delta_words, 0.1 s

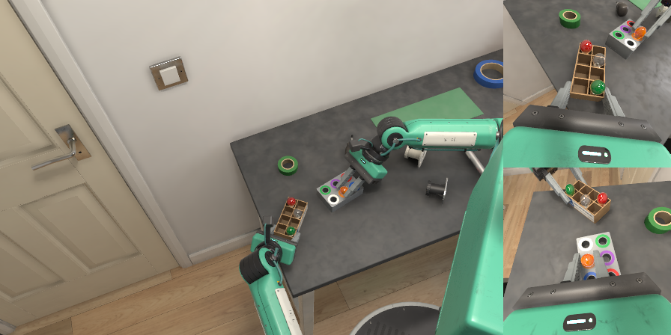R 145 1088 654, -58 74 -34, -50 0 87, 25. L -30 1118 540, 30 64 71, 92 0 -39, 59. Camera 1141, -9 82 56, 99 11 0

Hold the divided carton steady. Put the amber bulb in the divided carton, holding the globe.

R up 15 close 2 L right 0 close 2
